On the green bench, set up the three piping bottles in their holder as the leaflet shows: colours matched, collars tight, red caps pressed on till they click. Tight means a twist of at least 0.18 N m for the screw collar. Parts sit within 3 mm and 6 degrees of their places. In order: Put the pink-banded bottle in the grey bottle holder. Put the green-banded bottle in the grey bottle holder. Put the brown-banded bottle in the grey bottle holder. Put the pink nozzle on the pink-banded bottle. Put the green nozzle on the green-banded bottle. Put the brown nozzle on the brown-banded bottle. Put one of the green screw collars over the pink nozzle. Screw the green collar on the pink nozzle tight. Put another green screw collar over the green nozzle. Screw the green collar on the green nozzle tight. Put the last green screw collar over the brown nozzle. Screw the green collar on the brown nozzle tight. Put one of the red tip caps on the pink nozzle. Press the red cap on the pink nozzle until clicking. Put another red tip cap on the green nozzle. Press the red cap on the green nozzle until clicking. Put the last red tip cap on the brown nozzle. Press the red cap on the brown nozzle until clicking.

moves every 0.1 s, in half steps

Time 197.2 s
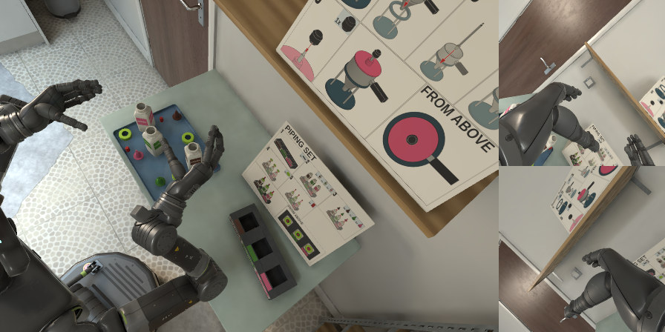C564 R487650339479488597595474517096t515488623i521606624m504606625r487607622l472604602e501734273 L427655359600500499499505400096t515512623i521394624m504394625r487393622l472396602e350709383

R499498498 L499498498
R496490495e486502513 L498490495e516504497
R495472494502500499500e462498532 L495474494502500499500e539506489
R494452492e441486544 L494454492e555500480
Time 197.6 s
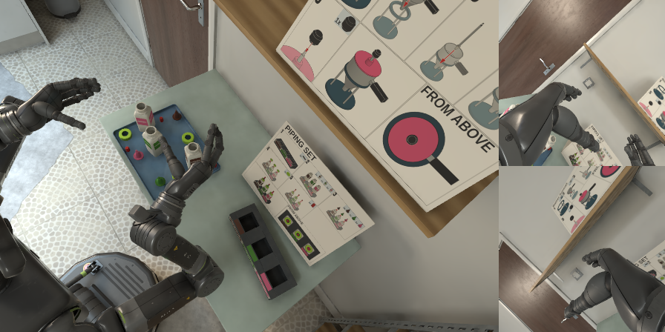C564 R486646339479488597595474518096t515488623i521606624m504606625r487607622l472604602e498734276 L427652358600500498498506400096t515512623i521394624m504394625r487393622l472396602e354709383

R495442494e432472544 L495442494e560492473
R496440495e432462539 L498438495e560486468
R500444500e435460536 L502442499e557486466
R503452503e438466528 L503452503e552492465
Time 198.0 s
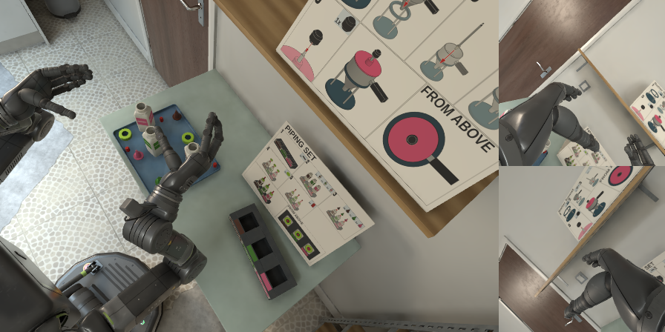C564 R486635338479488597595474518096t515488623i521606624m504606625r487607622l472604602e485727284 L426640358600500498498506400096t515512623i521394624m504394625r487393622l472396602e365706377

R506470504e439478521 L504468505e546504462
R504488505498500501500e446492518 L503488503498500501500e543518465
Re466502513 L503498501e531518477
L502502499
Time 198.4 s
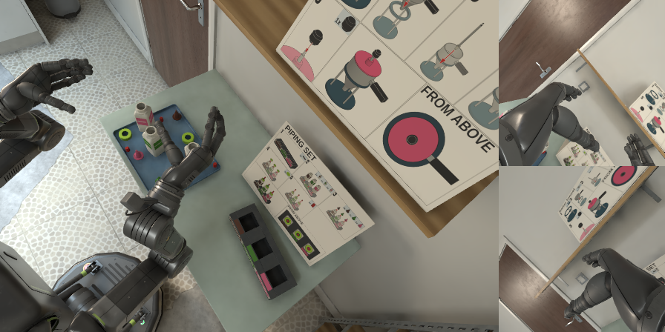C564 R487633339479489597595474518096t515488623i521606624m504606625r487607622l472604602e475724287 L427638359600501498498505400096t515512623i521394624m504394625r487393622l472396602e373708371

hold
hold
hold
Le482492508
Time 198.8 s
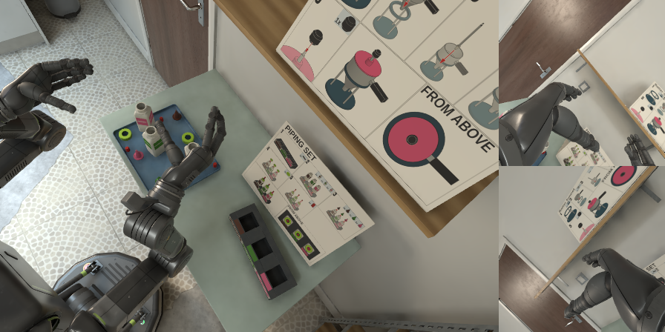C564 R487633339479489597595474518096t515488623i521606624m504606625r487607622l472604602e475724287 L427638359600500498498505400096t515512623i521394624m504394625r487393622l472396602e374709370

L498496496e451480522
Le423468533
Le411460531
Le409456526
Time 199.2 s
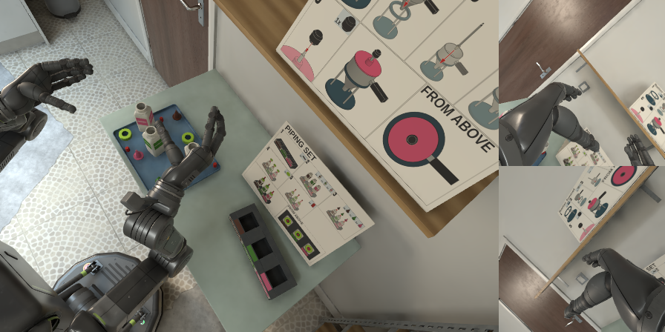C564 R486633339479489597595474518096t515488623i521606624m504606625r487607622l472604602e475724287 L427638359600500499499505400096t515512623i521394624m504394625r487393622l472396602e362703375

Le411452521
Le413452515
Le418450508
Le430450501
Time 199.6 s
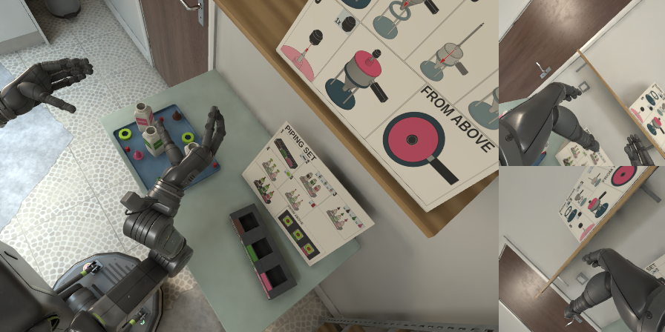C564 R486633339479489597595474518096t515488623i521606624m504606625r487607622l472604602e475724287 L427638359600500499499505400096t515512623i521394624m504394625r487393622l472396602e345694378

R500498496
hold
hold
hold
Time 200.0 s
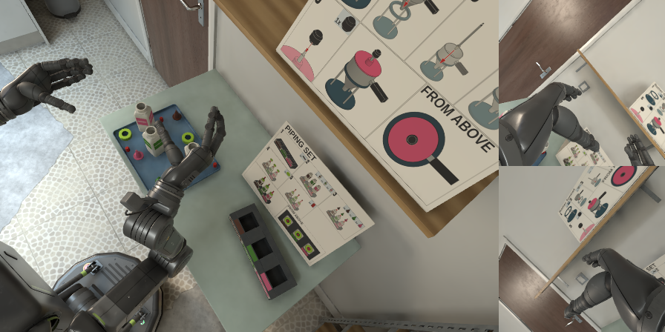C564 R487633339479489597595474518096t515488623i521606624m504606625r487607622l472604602e475724287 L427638359600500498498505400096t515512623i521394624m504394625r487393622l472396602e340690378

hold
hold
B501495493
B503485478
B505473461
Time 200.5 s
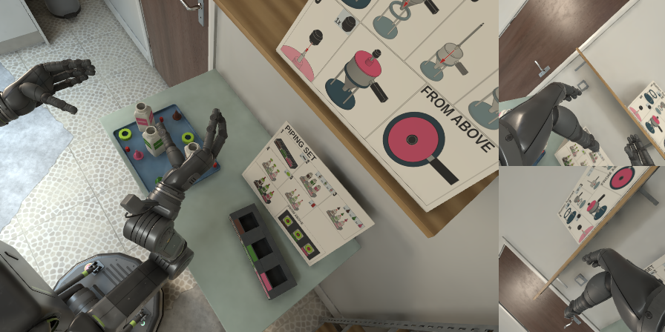C564 R489633336481489598595474516096t515488623i521606624m504606625r487607622l472604602e478724284 L430638358600500496496505400096t515512623i521394624m504394625r487393622l472396602e345690378

B506464447
B508456436
B508451430
B508449427
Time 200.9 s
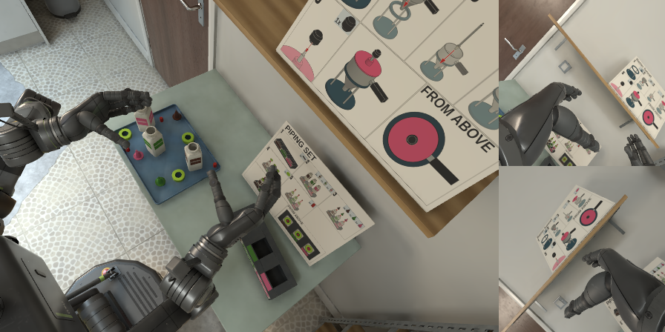C564 R519633306498489599597475499096t515488623i521606624m504606625r487607622l472604602e497725257 L464638337598501479479505402096t515512623i521394624m504394625r487393622l472396602e383690373

B507451429
B507457437
B506464448
B505474461
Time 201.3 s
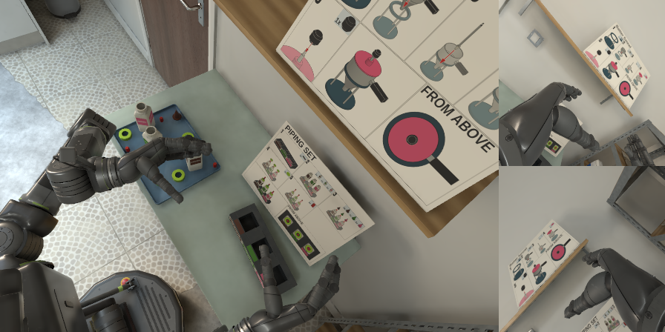C564 R541633270516488598595474481096t515488623i521606624m504606625r487607622l472604602e511724227 L494638310592501461461505408096t515512623i521394624m504394625r487393622l472396602e420690362

B503486479
hold
hold
hold
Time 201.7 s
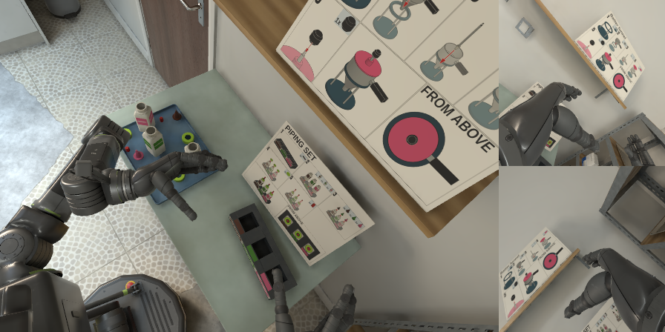C564 R544633263520489597594474478096t515488623i521606624m504606625r487607622l472604602e513724220 L498638305591500458458505409096t515512623i521394624m504394625r487393622l472396602e426690359

hold
hold
hold
hold
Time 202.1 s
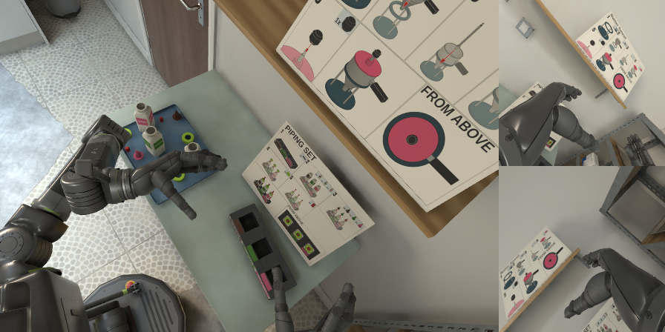C564 R545633263520489597594474478096t515488623i521606624m504606625r487607622l472604602e513724220 L499638305591501458458505409096t515512623i521394624m504394625r487393622l472396602e427690358

hold
hold
Lr500502500
Li501500500m501500500r500520501l501508504
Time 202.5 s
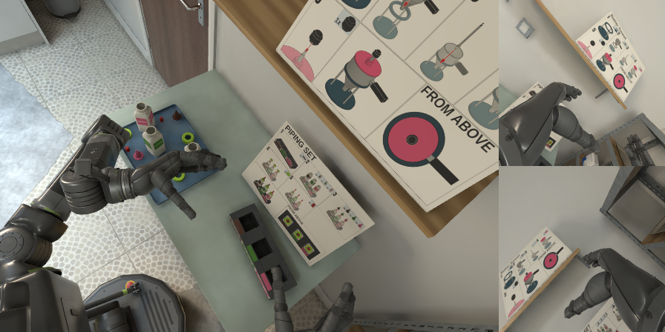C564 R545633263520489597594474478096t515488623i521606624m504606625r487607622l472604602e513724220 L498638305591500458458505409096t515512623i521394624m504394625r487394622l472396602e427690358

Li502500500r501551487l503537506
Li502500500m502500500r502562457l507561486
Lr502541448l506552460
Ll504525456
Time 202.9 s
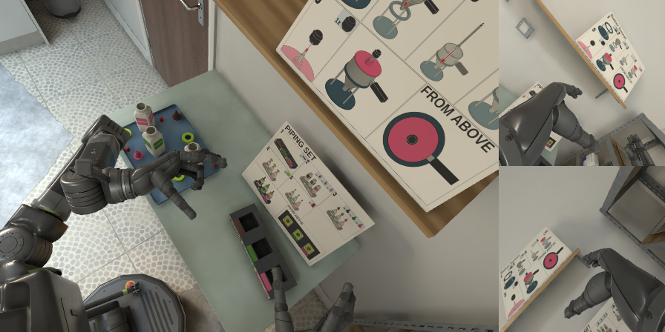C564 R545633263520489597594474478096t515488623i521606624m504606625r487607622l472604602e513724220 L498638305591500458458505409096t515512623i523394624m506394625r489459583l478458589e427690358

Ll500503475
Ll501500492
L497500499t500498501i500506501m500503500r500500497l501500495
L486514517502498505500t500492501i500511501m500508500
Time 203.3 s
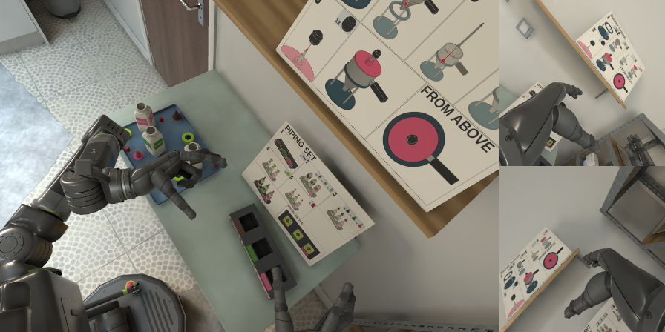C564 R545633263520489597594474478096t515488623i521606624m504606625r487607622l472604602e513724220 L498638305591500458458505409096t515512623i523396625m506394625r490460568l479461563e427690358

L473528538502496510500t500489501i501507501m500512500l500500497
L458544563503496516500t500493501i501505500m500510500
L450554575505494520500t500495500i500504500m500505500
L447560581505494522500t500495501i500502500r500500499e363526522
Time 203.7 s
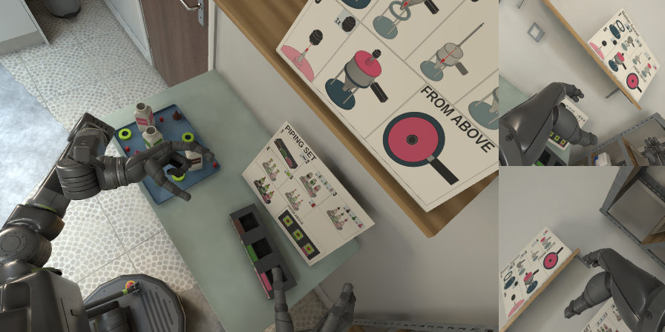C564 R545633263520489597594474478096t515488623i521606624m504606625r487607622l472604602e513724220 L492646316591510461460503408080t515502625i524406626m506407625r490460567l479461560e412695363

L447560581505494522500t500484501i499506501m500506500r500500497l500499498
L446562584505494522500t500499500i500501500m500501500r500499500l500499500
L447560583505492522500t500492500i500505500m500505500r500499499l500500499
L450558579505492522500t500507499i500498499m500498500r500500501l500500501
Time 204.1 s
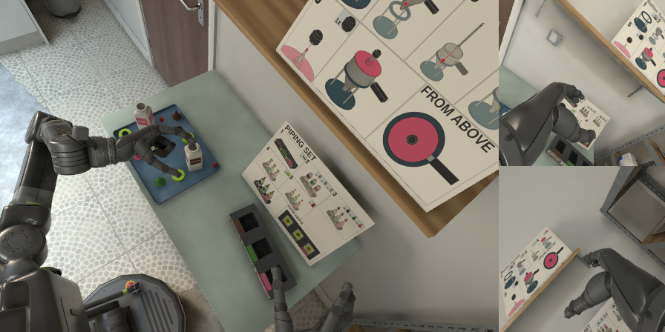C564 R545633263520489597594474478096t515488623i521606624m504606625r487607622l472604602e513724220 L481659333591524465464500407069t515494625i523410626m506410625r490460565l478460559e381698363

L453554572506494519500t500505499e317416440
L453554572507494521500e327392418
L448556578505492520500e363402410
R500498496 L447560583505492522500
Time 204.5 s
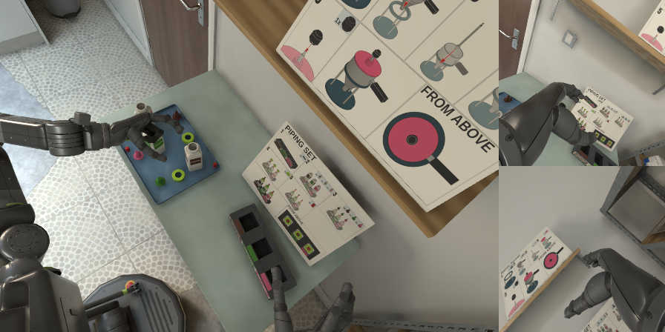C564 R544633263520489597594474478096t515488623i521606624m504606625r487607622l472604602e513724220 L472671348588537470468499405075t515498624i523408625m506408625r490460566l478460559e350681350

L447560587505492522500
L448560585505494522500
L448562585505492522500
L450562584505492522500
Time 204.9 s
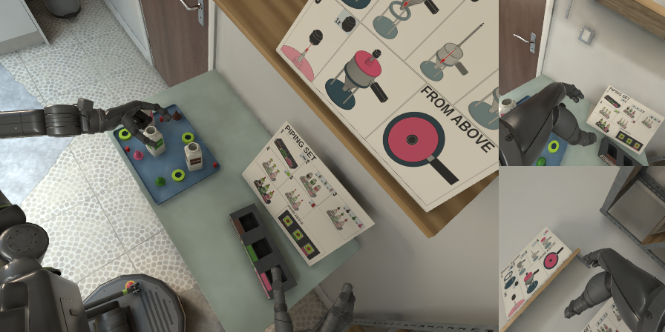C564 R544633263520489597594474478096t515488623i521606624m504606625r487607622l472604602e513724220 L462683365583550475472498404075t515499624i523408625m506408625r490460566l478460559e339673338

L450562584506492524500
L450562584504492524500
L449562582505492522500
L451562581505492522500
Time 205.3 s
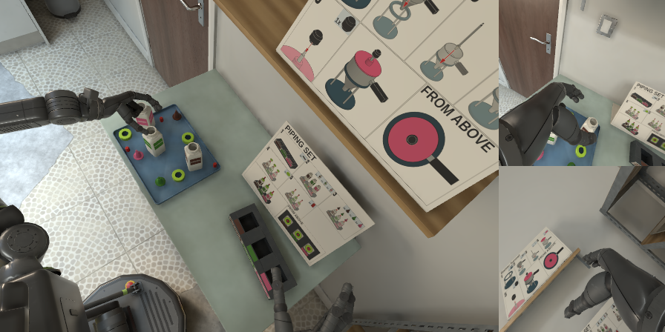C564 R544633263520489597594474478096t515488623i521606624m504606625r487607622l472604602e513724220 L451696382576563481478497403075t515499624i523408625m506408625r490460566l478460559e337671336

L451562581505492522500
L452562583506492524500
L450562584506492524500
L450562584506494524500
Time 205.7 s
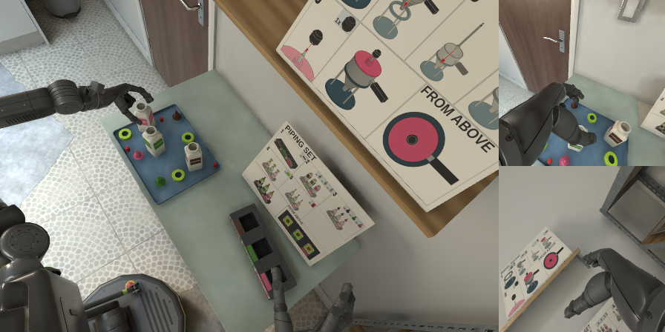C564 R544633263520489597594474478096t515488623i521606624m504606625r487607622l472604602e513724220 L441709398566574487483498402075t515499624i523408625m506408625r490460566l478460559e339671337

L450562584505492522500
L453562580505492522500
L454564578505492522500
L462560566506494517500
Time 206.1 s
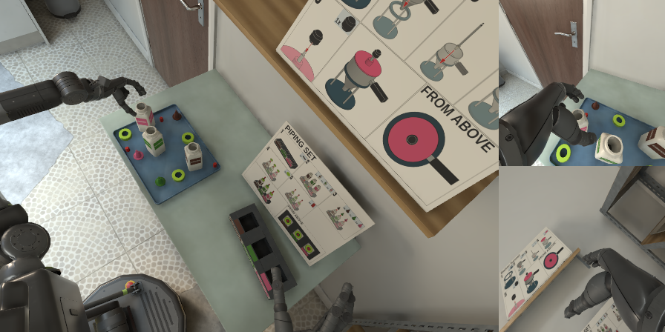C564 R544633263520489597594474478096t515488623i521606624m504606625r487607622l472604602e513724220 L431722414556583492487499401075t515499624i523408625m506408625r490460566l478460559e342674342

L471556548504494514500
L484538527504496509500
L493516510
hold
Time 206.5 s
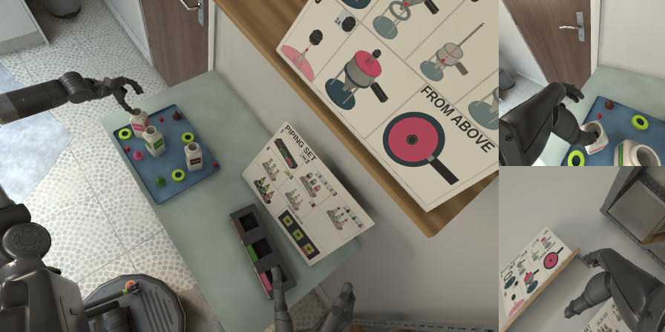C564 R545633263520489597594474478096t515488623i521606624m504606625r487607622l472604602e513724220 L427731422550586495490500401075t515499624i523408625m506408625r490460566l478460559e345675345

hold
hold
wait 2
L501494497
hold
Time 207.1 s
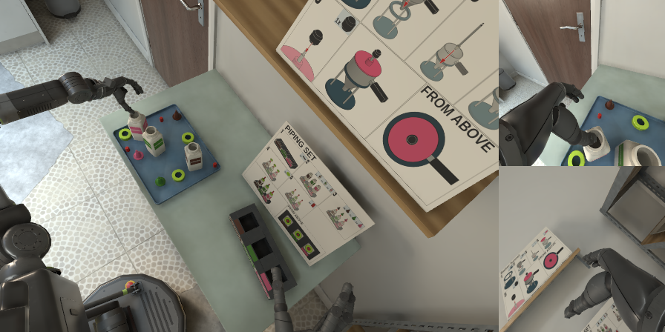C564 R545633263520489597594474478096t515488623i521606624m504606625r487607622l472604602e513724220 L427731422550586495490500401075t515499624i523408625m506408625r490460566l478460559e345675345

hold
hold
L492490473
L483486448
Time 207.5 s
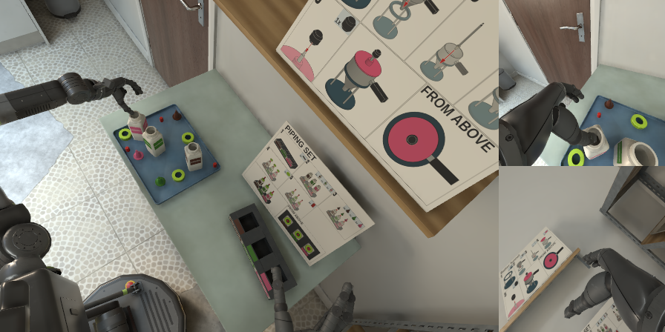C564 R545633263520489597594474478096t515488623i521606624m504606625r487607622l472604602e513724220 L426730419550586495490500401075t515499624i523408625m506408625r490460566l478460559e344675344

L478492437501498502500e470470463
L481504447
L490506467
hold
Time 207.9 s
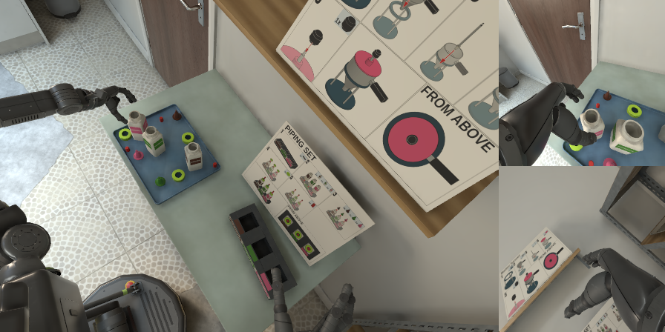C564 R544633263520489597594474478096t515488623i521606624m504606625r487607622l472604602e513724220 L423730411549587496491501400075t515499624i523408625m506408625r490460566l478460559e340670338

hold
hold
L501498497
L503506497
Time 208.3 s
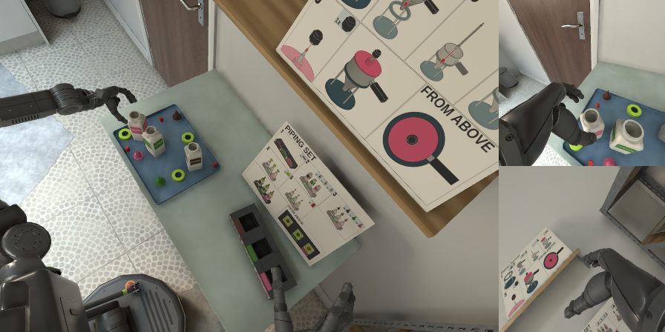C564 R544633263520489597594474478096t515488623i521606624m504606625r487607622l472604602e513724220 L423730411549587496491500400075t515499624i523408625m506408625r490460566l478460559e339669338

L507524497
L512542497
L516554497500498500500
L516550497
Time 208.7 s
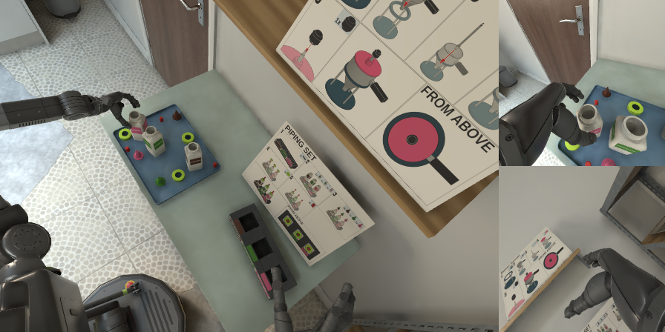C564 R544633263520489597594474478096t515488623i521606624m504606625r487607622l472604602e513724220 L425739410549587496491500400075t515499624i523408625m506408625r490460566l478460559e341671340

L514542496
L508526499500500500500
L505514498
hold
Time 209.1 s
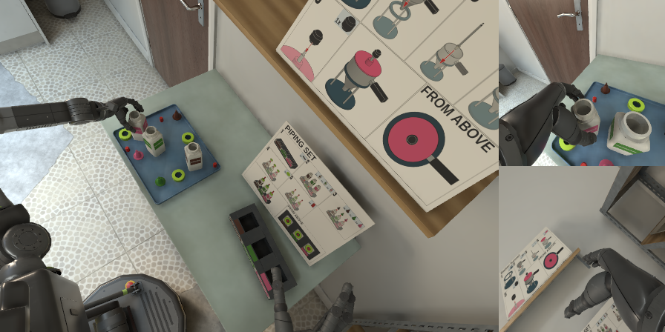C564 R544633263520489597594474478096t515488623i521606624m504606625r487607622l472604602e513724220 L427744410549587496491500400075t515499624i523408625m506408625r490460566l478460559e343674343

hold
hold
Lt500494500i500506500m500505500
hold
Lt500494500i500506500m500505500
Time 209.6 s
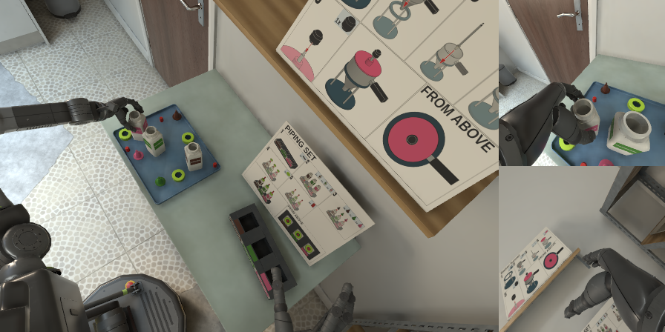C564 R544633263520489597594474478096t515488623i521606624m504606625r487607622l472604602e513724220 L427744410549587496491500400066t515494624i523413625m506412625r490460566l478460559e343674343

Lt500495500i500506500m500505500
Lt500495500i500506500m500505500
Lt500495500i500505500m500505500
Lt500496500i500505500m500505500
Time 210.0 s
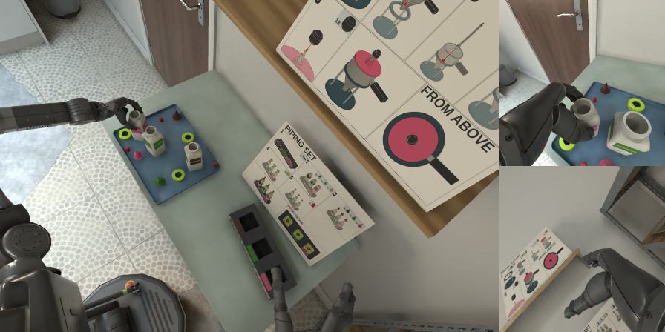C564 R544633263520489597594474478096t515488623i521606624m504606625r487607622l472604602e513724220 L427744410549587496491500400054t515488624i523420625m506418625r490460566l478460559e343674343

Lt500496500i500505500m500505500
Lt500501500i501500500m500505500
Li500499500m500505500
Lt500495500i500502500m500501500
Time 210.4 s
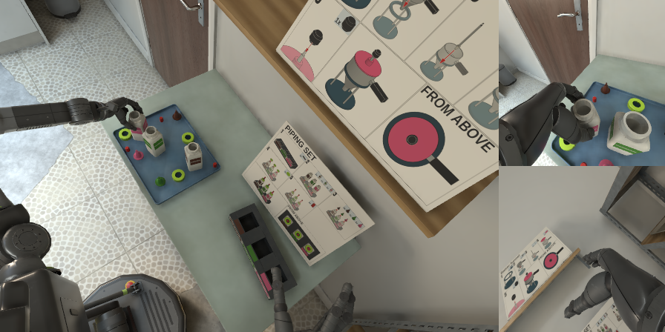C564 R544633263520489597594474478096t515488623i521606624m504606625r487607622l472604602e513724220 L427744410549587496491500400053t515490624i524421625m506423626r490460566l478460559e343674343

Lt500489499i499505500m500502499r500499498l501500498
Lt500485499i500506500m500503499r500500497
Lt500488499m500505499r500500497l501500497
L511488504t501488499i500507499m500507499r500500497
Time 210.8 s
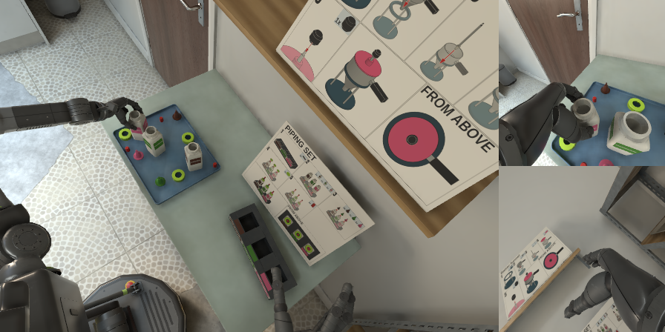C564 R544633263520489597594474478096t515488623i521606624m504606625r487607622l472604602e513724220 L427744410549587496491500400049t515486624i524422626m506422626r490460563l479460557e343674343

L531468515m500507498r500500497l501500498
L554446528i499507499r500500497l500500498
L571432536
L581424538500504500500m500506499r500499497l500500498
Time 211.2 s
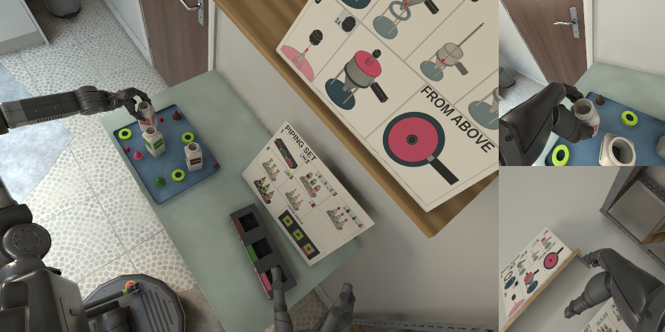C564 R544633263520489597594474478096t515488623i521606624m504606625r487607622l472604602e513724220 L438734416549587495491500400049t515487624i524423625m506422625r490460560l479460554e347678347

L587420538501510502500
L589420523499514503500r500499498l500499498
L591426503499516503500
L595432477501518502500r500499498l500499498
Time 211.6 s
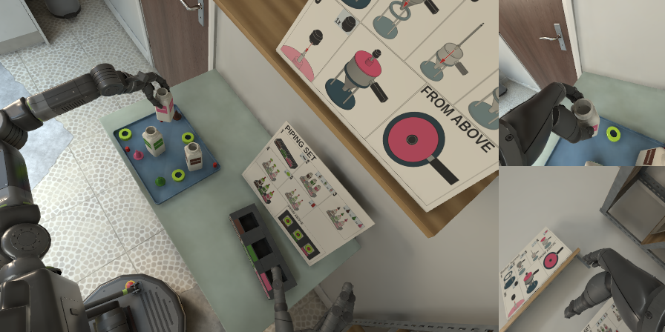C564 R545633263520489597594474478096t515488623i521606624m504606625r487607622l472604602e513724220 L455720420547588490482498402049t515486624i524423625m506422625r490459557l478459552e360690356

L592440452502518504500
L590450431502518504500
L584456418501518502500r499498499l500499499e563520518
L580462414501518502500
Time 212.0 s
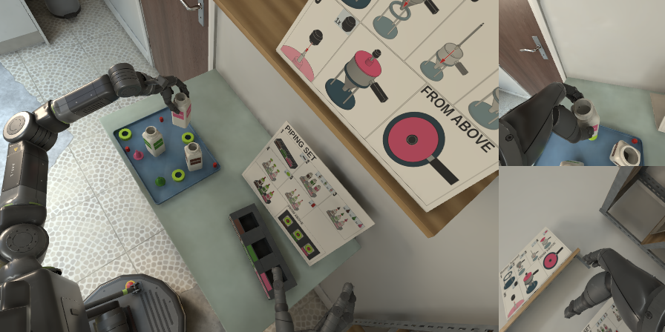C564 R545633263520489597594474478096t515488623i521606624m504606625r487607622l472604602e513724220 L472711407544589485470498405049t515486624i524423625m506422625r490457556l478458551e374698362

L579462412499520503500
L581464411499520503500
L581462413499520503500
L580464414499518503500
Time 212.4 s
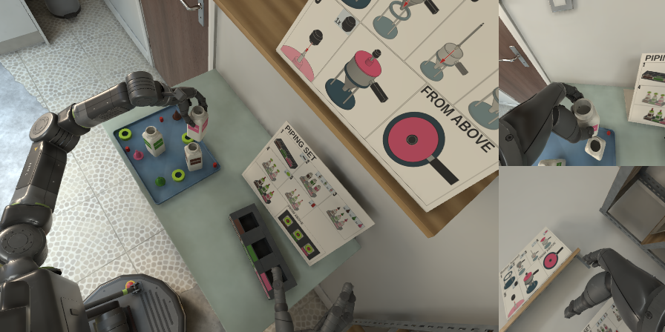C564 R545633263520489597594474478096t515488623i521606624m504606625r487607622l472604602e513724220 L487704391540589479458497409049t515486624i524423625m506422625r490457555l478458550e388700364

L579466412499518503500
L577472408499518503500e578494498
L575478405501520502500
L570488403501518502500
